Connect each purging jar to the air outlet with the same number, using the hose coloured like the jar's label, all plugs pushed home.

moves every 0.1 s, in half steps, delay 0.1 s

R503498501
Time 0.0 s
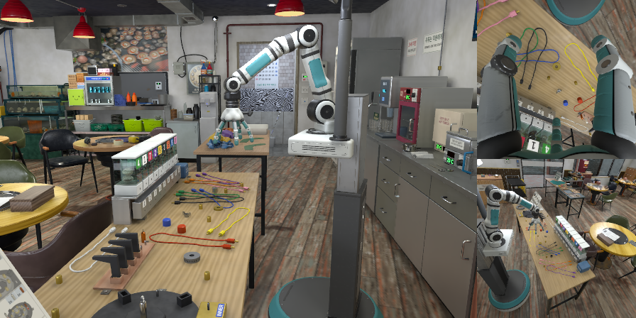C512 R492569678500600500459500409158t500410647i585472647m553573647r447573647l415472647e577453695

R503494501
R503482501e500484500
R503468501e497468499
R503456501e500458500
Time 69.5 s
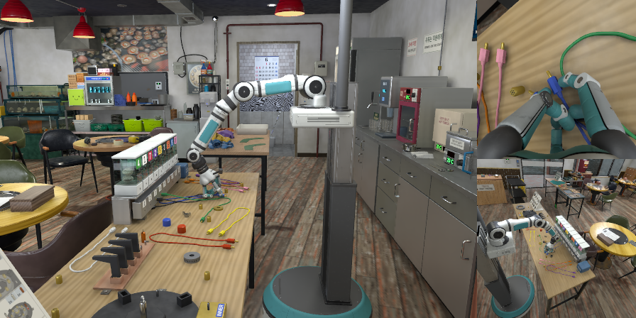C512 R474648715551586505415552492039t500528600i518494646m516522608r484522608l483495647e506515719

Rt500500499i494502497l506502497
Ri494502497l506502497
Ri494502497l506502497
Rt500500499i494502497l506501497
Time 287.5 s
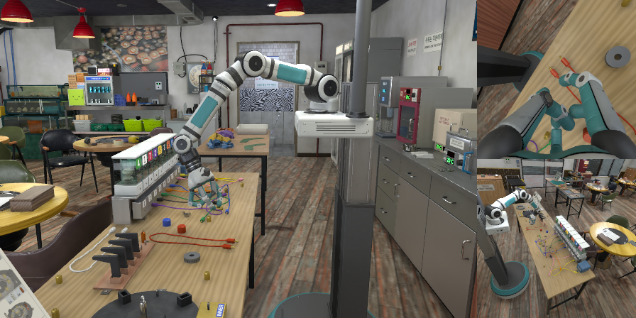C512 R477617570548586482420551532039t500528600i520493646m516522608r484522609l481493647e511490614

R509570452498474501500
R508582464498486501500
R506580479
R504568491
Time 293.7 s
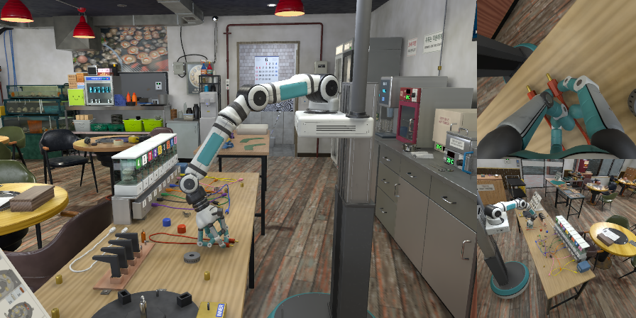C512 R485643562550586487417552523039t500528600i513499644m516522608r484522609l486498644e513514607

R488400508
R491396511
R489390514
R490388515
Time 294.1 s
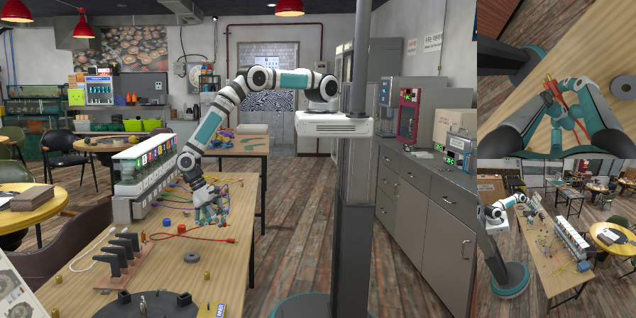C512 R482621564549586486417551523039t500528600i513499644m516522608r484522609l486498644e513494609

R492388509
R496386501
R500388492
R502388485
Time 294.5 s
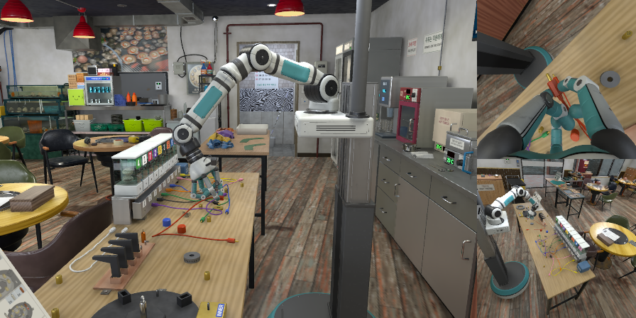C512 R481597564549586486417551523039t500528600i513499644m516522608r484522609l486499644e518477612

R505388480499500502500
R506390477495500506500
R507390473491500511500
R509392472487502514500
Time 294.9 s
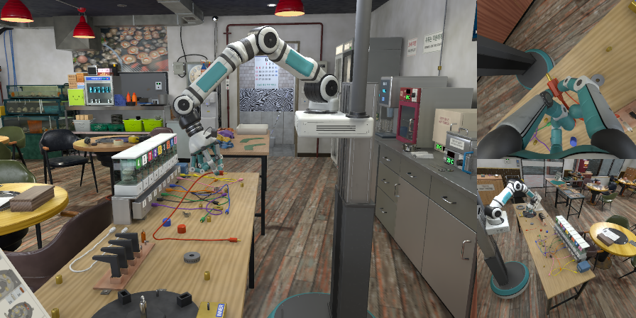C512 R481576559546587484415549522039t500528600i513499644m516522608r484522609l486499644e523465613

R511392472490516507500
R511392472494528500500
R509392472495532497500
R511392472496534495500
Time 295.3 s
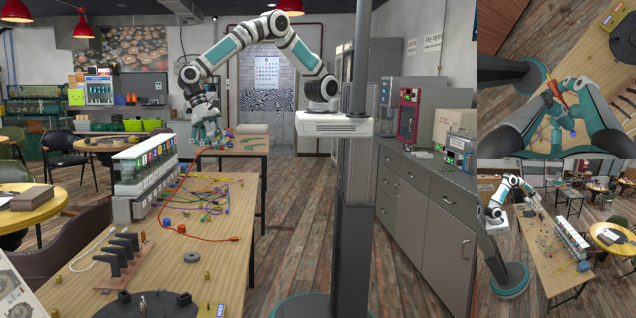C512 R482552552539588472417546531039t500528600i513499644m516522608r484522609l486498644e533450618

R514392475496534495500
R515390479496534495500
R514394485498532494500
R516400491499530496500
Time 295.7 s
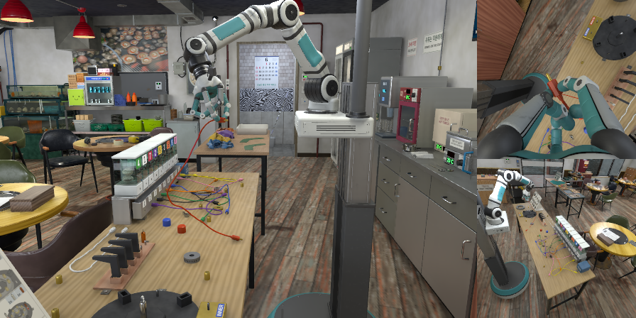C512 R485528546533586461429550550039t500528600i513499644m516522608r484522609l486498644e543440623

R515412496499528496500
R516424499501524496500
R516430504501520498500
R515432508499520498500
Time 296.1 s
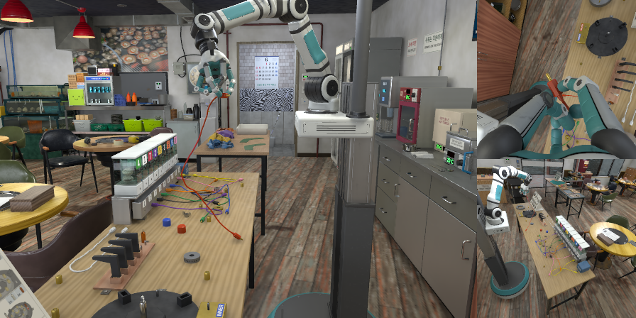C512 R488508545526585455443552564039t500528600i513499644m516522608r484522609l486498644e554432629

R517432514499520498500
R516434520500520500500
R514436525500520500500
R509438531500520500500
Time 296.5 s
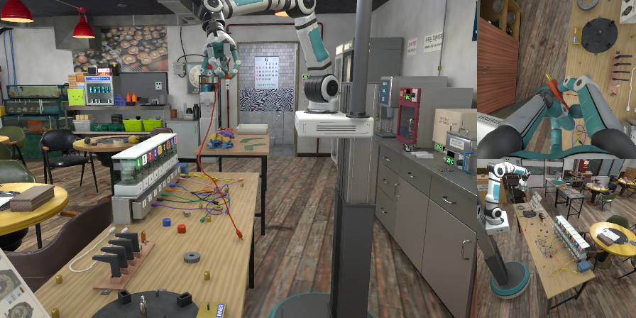C512 R490494548519585451454552572039t500528600i513499644m516522608r484522609l486498644e562427636

R506440536500520500500
R505442540498522501500
R503442545499522502500
R501444552499522502500
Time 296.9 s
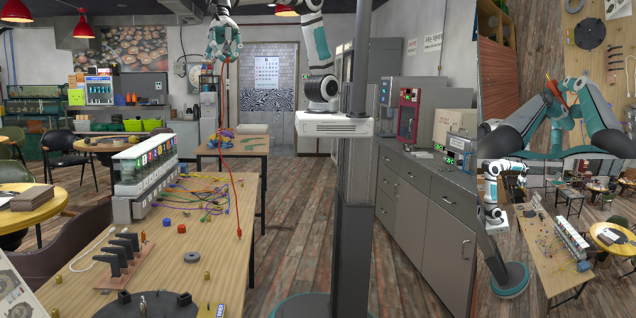C512 R490483555512585448465553578039t500528600i513499644m516522608r484522609l486498644e569424641

R497442561499524502500
R492440571497528505500
R488440581497530505500
R487440589498532507500
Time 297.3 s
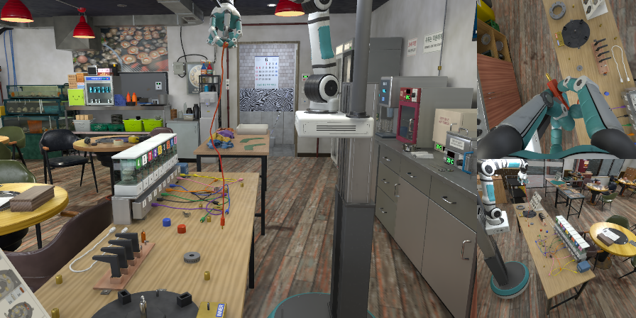C512 R488470569499584445480553582039t500528600i513499644m516522608r484522609l486498644e579422648

R482446595498534507500
R476450597498534507500
R472454598497534505500
R470458598497534505500
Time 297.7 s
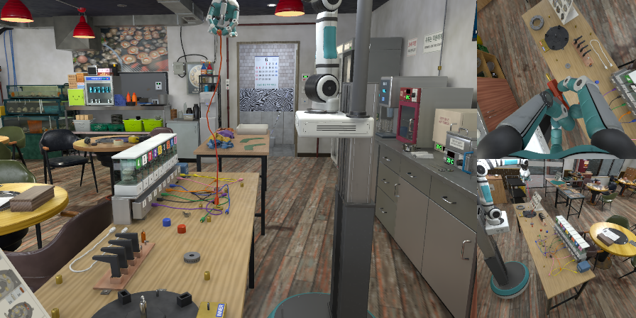C512 R483459590481582446499555584039t500528600i513499644m516522608r484522609l486498644e590421654

R469464601499534504500
R467466601501534504500
R465470600501536504500
R463472602501536504500
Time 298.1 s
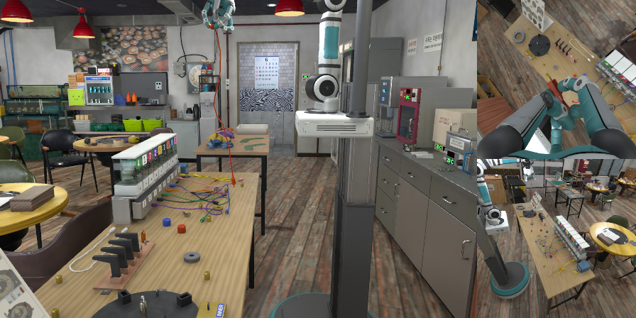C512 R474450614463580453521556580039t500528600i513499644m516522608r484522609l486498644e596421654

R463476602501534502500
R463480602502534499500
R466486606501536498500
R473494608503536495500
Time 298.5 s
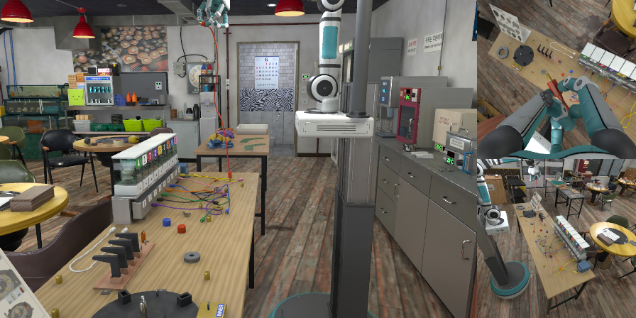C512 R465446637452580465542556571039t500528600i513499644m516522608r484522609l486498644e594421653

R482502609502534493500
R488510610502534491500
R498522609502536493500
R507530604503536495500
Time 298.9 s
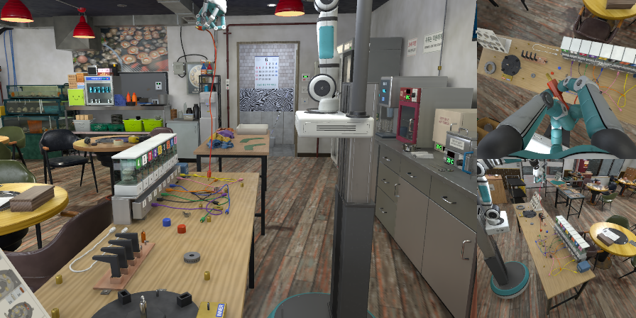C512 R462448658450583476560553560039t500528600i513499644m516522608r484522609l486498644e590421653

R519540601504534499500
R526548597504534501500
R533554590504536501500
R537560583504536501500
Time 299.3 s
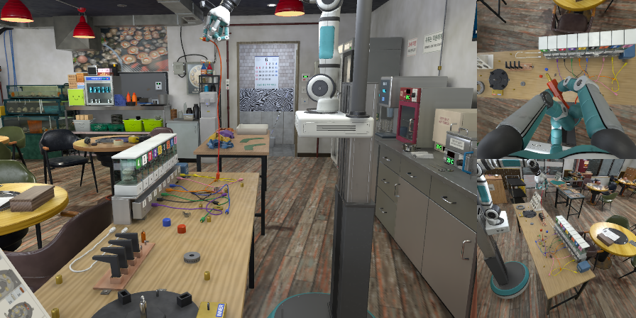C512 R466457680446584491574552543039t500528600i513499644m516522608r484522609l486498644e593421652

R540564580504534501500
R539568578504534501500
R533570578502534499500
R527572580504534499500
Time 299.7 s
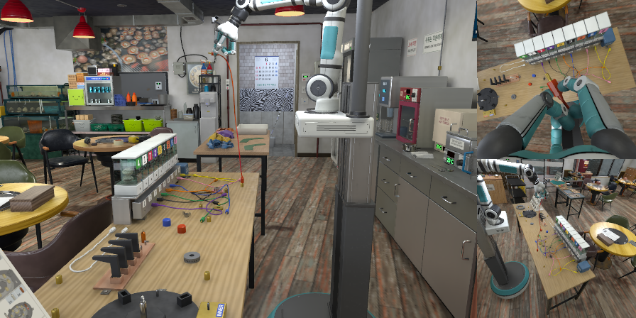C512 R475474700446584509583552521039t500528600i513499644m516522608r484522609l486498644e599422648

R521574579504532499500
R517576578502526499500
R513576580502516499500
R507578579
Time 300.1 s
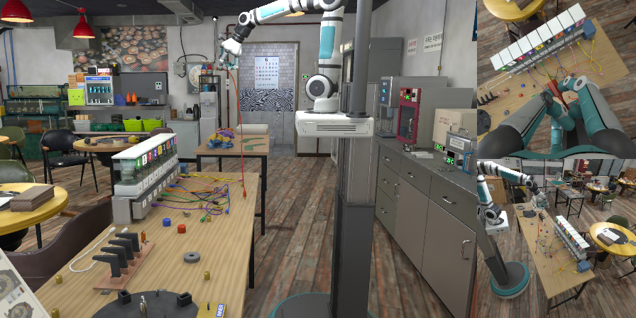C512 R479491718449584520586551506039t500528600i513499644m516522608r484522609l486498644e594421650

R503578580502502499500
R498578580
R493578577
R491578576
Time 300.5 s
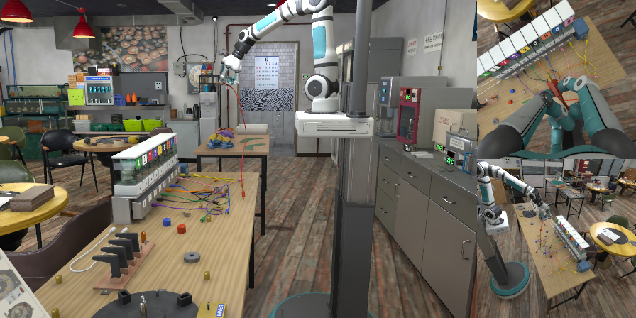C512 R478508735449584521586551505039t500528600i513499644m516522608r484522609l486499644e582422659

R486580575
R485578575
R481580572
R478580569
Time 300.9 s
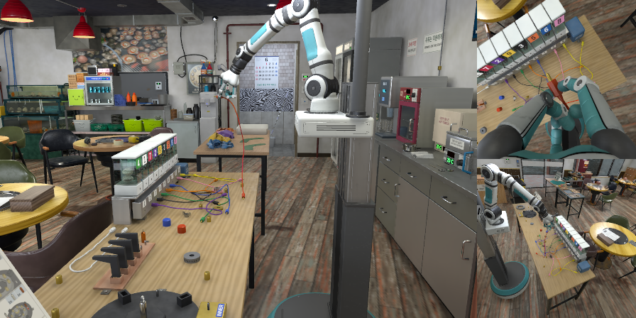C512 R474526752449584521586551505039t500528600i513499644m516522608r484522609l486499644e568426674

R475582564
R472586560
R470590553
R469592542
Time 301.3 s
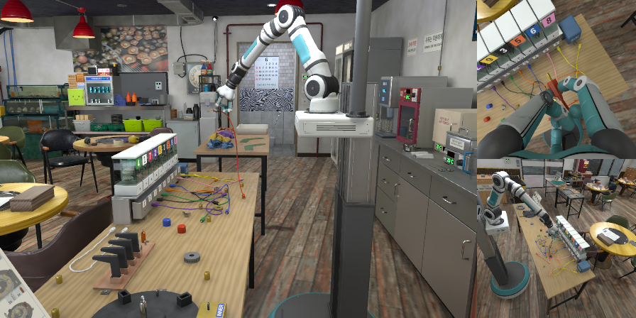C512 R468546766450584521586551505039t500528600i513499644m516522608r484522609l486499644e556436690

R466592533
R466588525
R479554512
hold
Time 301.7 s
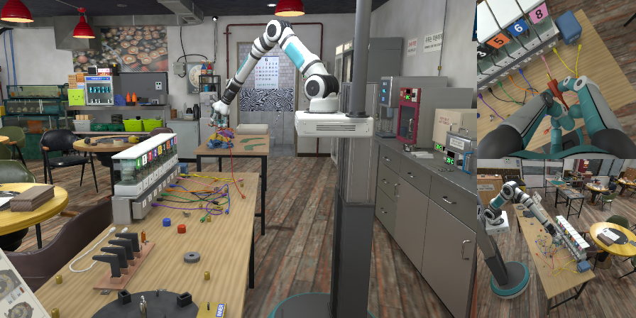C512 R461564772450584521586550505039t500528600i513499644m516522608r484522609l486499644e548446699

R501494496
hold
hold
hold
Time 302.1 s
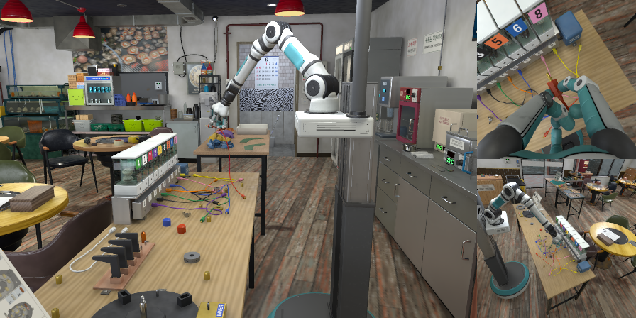C512 R461564772449583521586551505039t500528600i513499644m516522608r484522609l486499644e546447700

hold
hold
hold
hold
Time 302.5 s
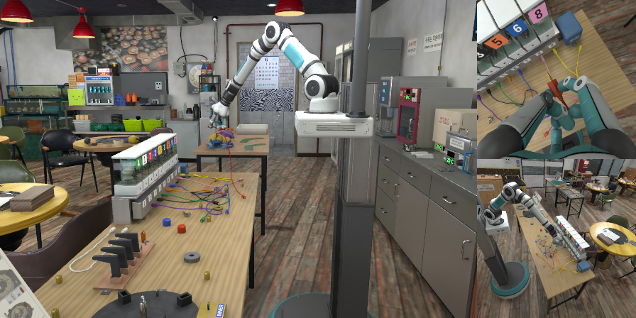C512 R461564772449583521586551505039t500528600i513499644m516522608r484522609l486499644e546447700

R484542501
R465584502
R455602495
R454598486
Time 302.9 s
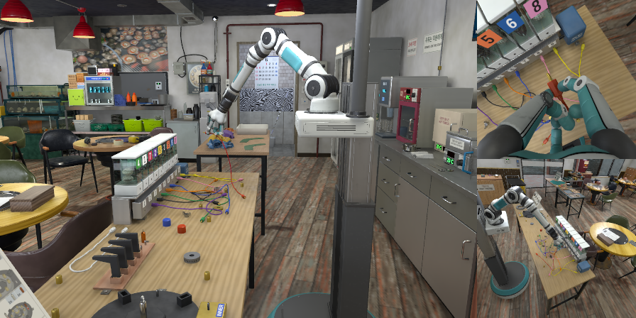C512 R454579772449584521586551505039t500528600i513499644m516522608r484522609l486499644e539458704

R457594473
R456592465
R455590459
R454588457
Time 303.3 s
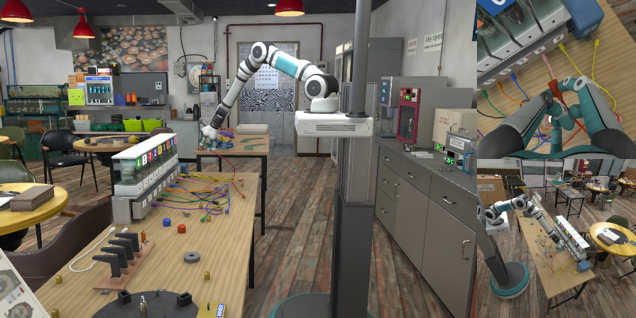C512 R445598766450584521586551505039t500528600i513499644m516522608r484522609l486499644e531469706

R452586456
R450586456
R448586459
R449584461
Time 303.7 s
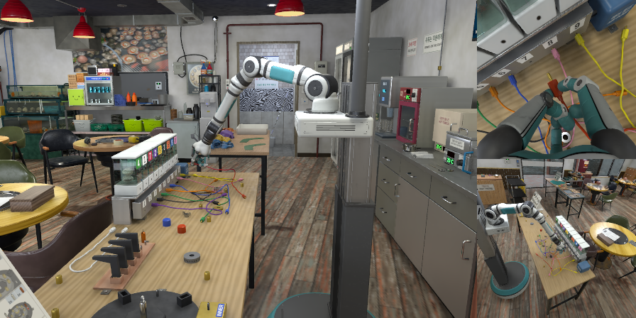C512 R434618757450584521586551505039t500528600i513499644m516522608r484522609l486499644e521485704

R449576467
R448566473
R453554482
R457542490
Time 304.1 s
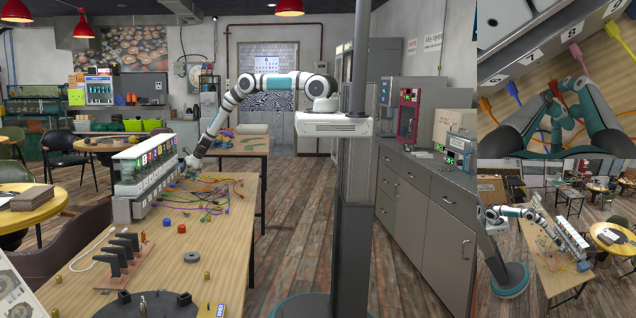C512 R421636750450584521586551505039t500528600i513499644m516522608r484522609l486499644e513509700

R474524495
R491506498
hold
hold
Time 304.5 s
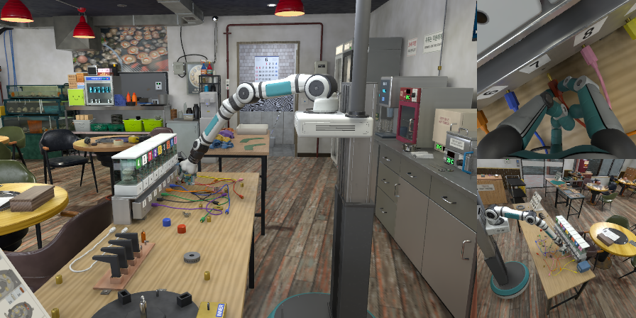C512 R417639749449584521586551505039t500528600i513499644m516522608r484522609l486499644e513516698

hold
hold
R504498499
R503498497
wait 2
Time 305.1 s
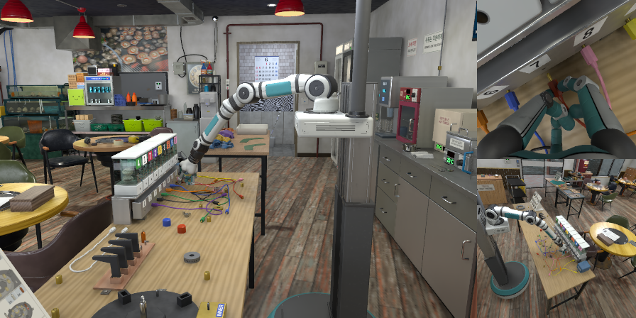C512 R418639749449584521586551505039t500528600i513499644m516522608r484522609l486499644e513516698

hold
hold
hold
hold
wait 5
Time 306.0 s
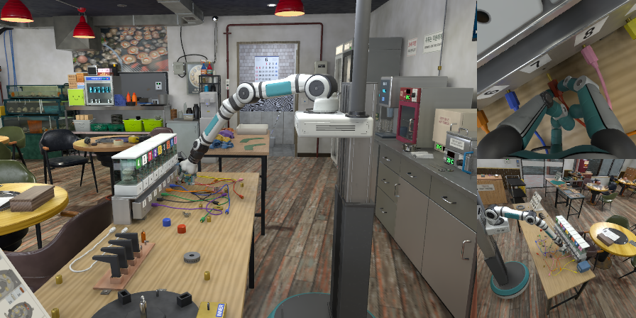C512 R418639749449584521586551505039t500528600i513499644m516522608r484522609l486499644e513516698

hold
hold
hold
hold
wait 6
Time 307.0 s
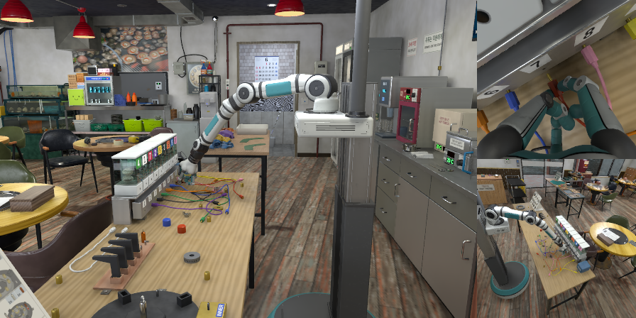C512 R417639749449584521586551505039t500528600i513499644m516522608r484522609l486500644e513516698

R499496498501500496500
R495494497504498491500
R493494498505498490500
R494496500
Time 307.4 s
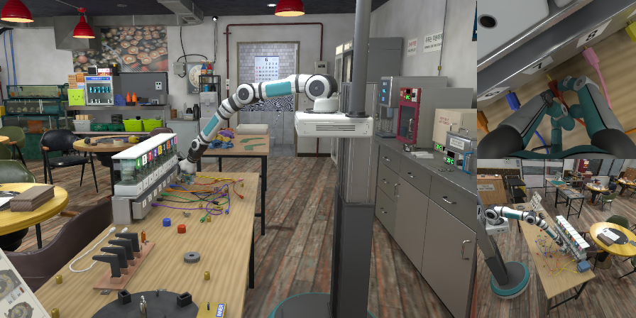C512 R417639749453585522588547507039t500528600i513499644m516522608r484522609l486500644e512517697

R494498500501500498500
R494498500
R494498500
R496496499500498506500
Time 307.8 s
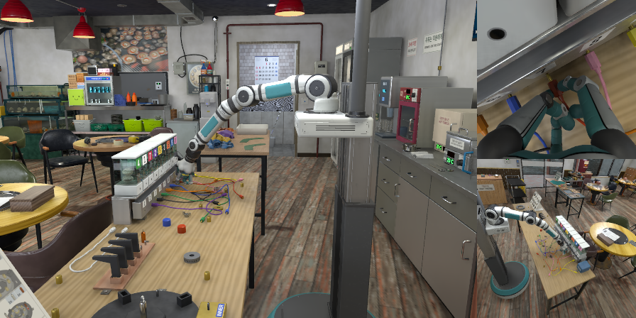C512 R414639749455586523589545507039t500528600i513499644m516522608r484522609l486500644e512520696

R496496499501498510500
R498496501500498508500
R496496501
R494496502501500502500
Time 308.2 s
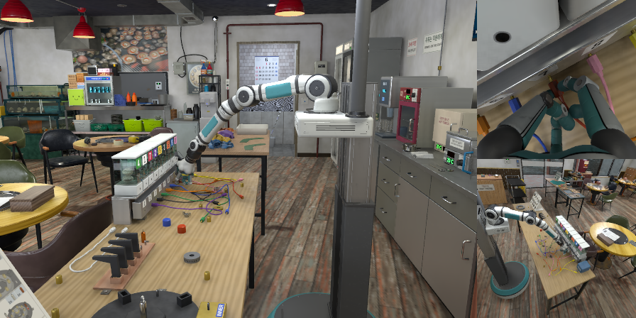C512 R413639749450584522587549509039t500528600i513499644m516522608r484522609l487501643e512520697

R496496499
hold
R498498499
hold
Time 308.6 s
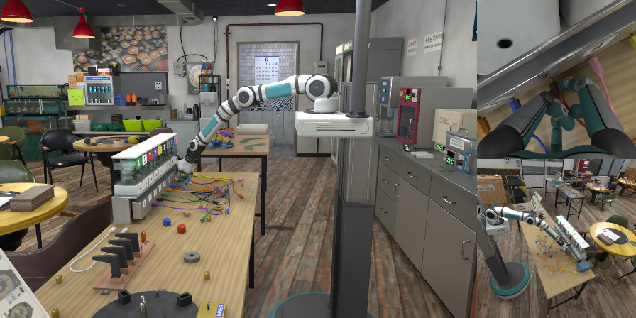C512 R413639749450584523586549508039t500528600i513500644m516522608r484522609l487503643e512521697

hold
hold
hold
hold
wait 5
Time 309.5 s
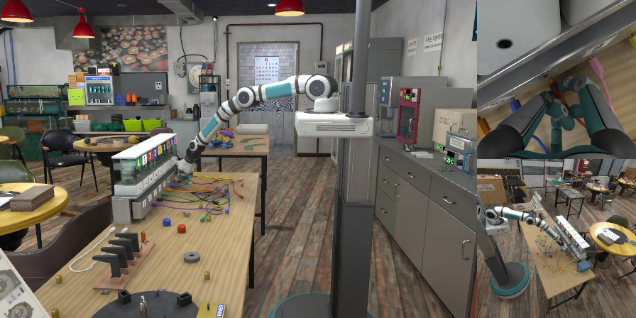C512 R413639749450584523586549508039t500528600i513500644m516522608r484522609l487503643e512521697

hold
hold
hold
hold
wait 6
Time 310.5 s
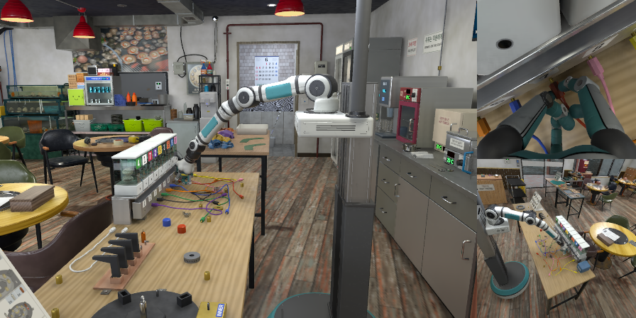C512 R413639749450584523586549508039t500528600i513500644m516522608r484522609l487503643e512521697

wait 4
R497498497
R493498496
R491498498
R491496498
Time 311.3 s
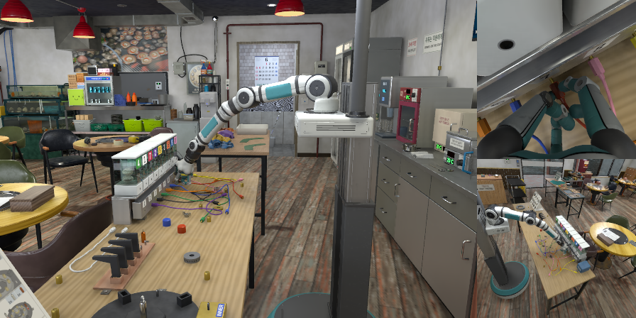C512 R412639749450584523586550508039t500528600i514501644m516522608r484522609l487504642e512521696

R493498498
R493496498
R494496500
hold
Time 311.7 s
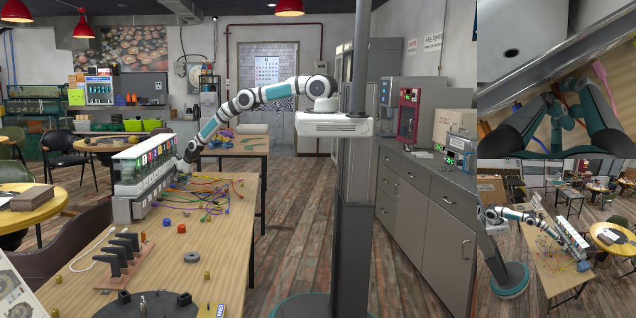C512 R411639749450584523587549508039t500528600i514502644m516522608r484522609l487504642e512523696

hold
Ri503498499l496497499
Ri508496500l492496500
Ri508496500l492495500
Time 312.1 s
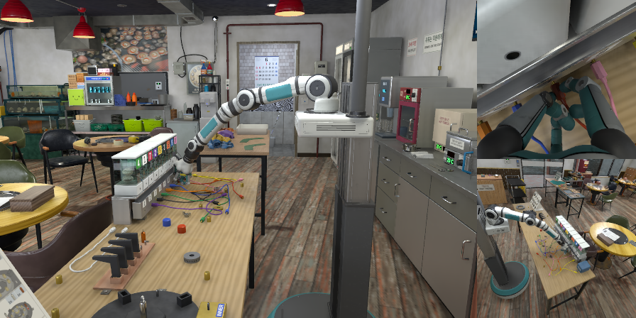C512 R410638749450583523586550509039t500528600i516501643m516522608r484522609l485503641e512524696

Ri508495499l492496499
Ri504496502l494494502
Ri500496503l499495504
Ri496498503l504496503
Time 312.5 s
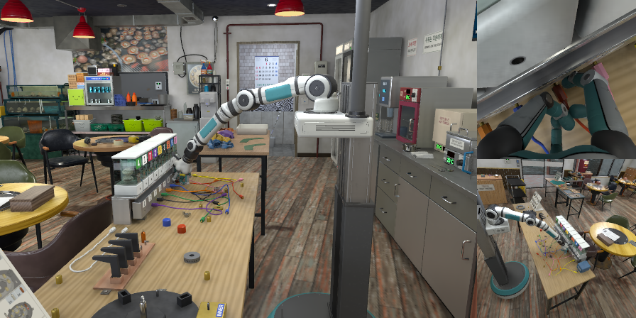C512 R410639749450583523586550509039t500528600i523496643m516522608r484522609l477498642e512524696

Ri497499502l504498502
Ri496498502l502499502
Rl500499502
hold
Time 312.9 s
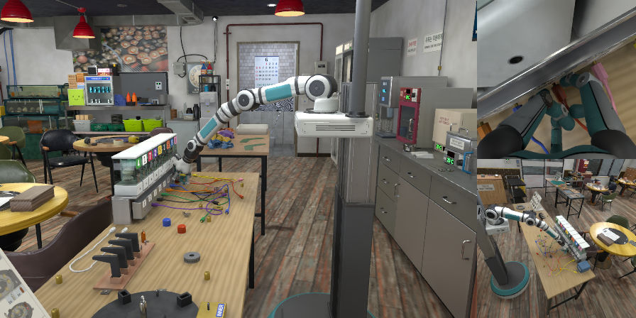C512 R410639749450583523586550508039t500528600i519495647m516522608r484522609l480494646e512524696

Ri498497500
Ri499496499
Ri501496498
R508480498i502496498
R520448498i504496499
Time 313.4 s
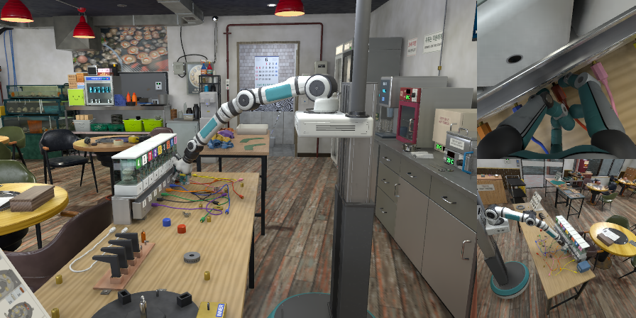C512 R410639749450584523586550508039t500528600i518493645m516522608r484522609l480494646e512524696

R535422500i503500501
R549410502i501502502
R557412504i499503502
R563422509
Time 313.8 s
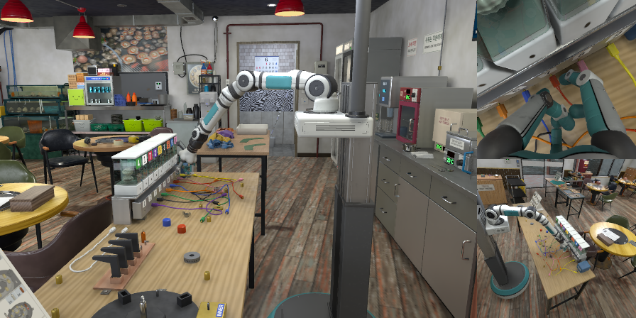C512 R419619750449583523586550509039t500528600i521492647m516522608r484522609l480494646e514495698

R566436512
R564452511
R562464511
R562470511
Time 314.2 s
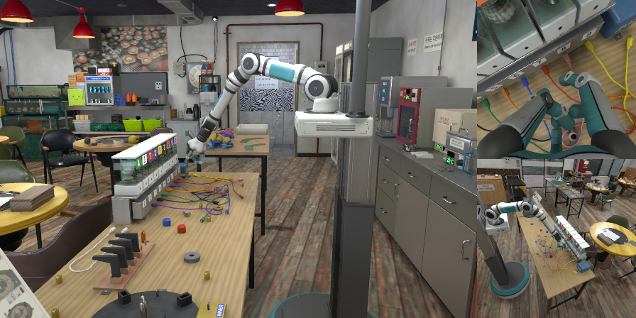C512 R431609752450583523586550508039t500528600i520494647m516522608r484522609l480494646e519482700

R566474512
R570476511
R575480507
R580484502
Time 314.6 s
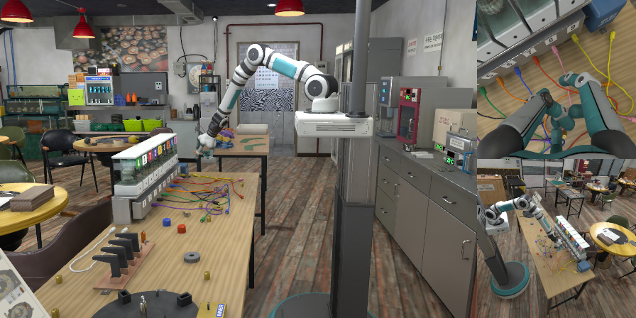C512 R447603755450583523586550508039t500528600i520494647m516522608r484522609l480494646e527469702

R579496493
R572508483
R571516471
R578520459
